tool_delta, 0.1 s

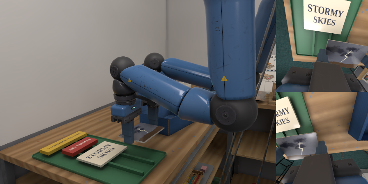R 47 301 819, -4 100 -6, 54 8 84, 0. L -38 301 686, 4 100 6, 54 -7 84, 0. Base. Camera 394, -1 21 98, 100 3 0

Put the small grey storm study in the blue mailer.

R508555485501500504500 L514564493498500504500 B500500500
